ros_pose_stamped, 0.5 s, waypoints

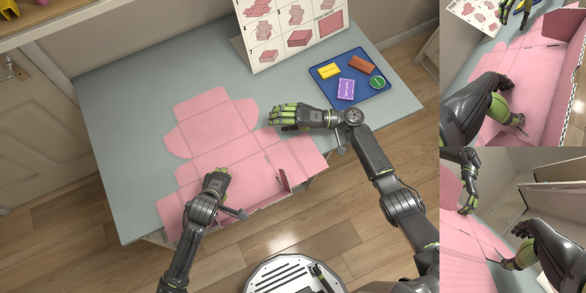R 594 -170 906, 45 69 -56, 18 55 82, 67, tips 15 8 125, 21 89 126, 4 90 125, -12 91 122, -28 93 108. L 479 84 867, 1 0 -100, -78 62 -1, 69, tips 15 -6 124, 21 -89 126, 4 -90 125, -12 -93 122, -28 -95 107. Base. Camera 215 116 1867, 38 -8 -92, -40 -91 -9
right_pose: {position: {x: 0.5942, y: -0.1697, z: 0.9056}, orientation: {x: 0.187, y: 0.864, z: 0.436, w: 0.167}}
right_gripper: {position: 0.0666}
right_thumb: {thumb_x: 0.0152, thumb_y: 0.0078, thumb_z: 0.1252}
right_index: {index_x: 0.0206, index_y: 0.0890, index_z: 0.1258}
right_middle: {middle_x: 0.0040, middle_y: 0.0898, middle_z: 0.1254}
right_ring: {ring_x: -0.0123, ring_y: 0.0914, ring_z: 0.1217}
right_little: {little_x: -0.0276, little_y: 0.0931, little_z: 0.1078}
left_pose: {position: {x: 0.4786, y: 0.0839, z: 0.8669}, orientation: {x: -0.433, y: 0.901, z: -0.002, w: 0.004}}
left_gripper: {position: 0.0685}
left_thumb: {thumb_x: 0.0149, thumb_y: -0.0061, thumb_z: 0.1243}
left_index: {index_x: 0.0207, index_y: -0.0887, index_z: 0.1256}
left_middle: {middle_x: 0.0042, middle_y: -0.0905, middle_z: 0.1249}
left_ring: {ring_x: -0.0122, ring_y: -0.0933, ring_z: 0.1217}
left_little: {little_x: -0.0279, little_y: -0.0947, little_z: 0.1071}
base: {forward: 0.0000, left: 0.0000, turn_left: 0.000}

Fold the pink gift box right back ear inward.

right_pose: {position: {x: 0.6024, y: -0.1739, z: 0.9044}, orientation: {x: 0.190, y: 0.863, z: 0.435, w: 0.176}}
right_gripper: {position: 0.0729}
right_thumb: {thumb_x: 0.0153, thumb_y: 0.0024, thumb_z: 0.1250}
right_index: {index_x: 0.0206, index_y: 0.0912, index_z: 0.1257}
right_middle: {middle_x: 0.0040, middle_y: 0.0901, middle_z: 0.1254}
right_ring: {ring_x: -0.0124, ring_y: 0.0912, ring_z: 0.1217}
right_little: {little_x: -0.0276, little_y: 0.0931, little_z: 0.1081}
left_pose: {position: {x: 0.4762, y: 0.0860, z: 0.8495}, orientation: {x: -0.432, y: 0.902, z: 0.000, w: 0.003}}
left_gripper: {position: 0.0728}
left_thumb: {thumb_x: 0.0149, thumb_y: -0.0036, thumb_z: 0.1243}
left_index: {index_x: 0.0207, index_y: -0.0913, index_z: 0.1256}
left_middle: {middle_x: 0.0041, middle_y: -0.0915, middle_z: 0.1249}
left_ring: {ring_x: -0.0123, ring_y: -0.0940, ring_z: 0.1217}
left_little: {little_x: -0.0279, little_y: -0.0947, little_z: 0.1072}
base: {forward: -0.0001, left: 0.0000, turn_left: 0.000}
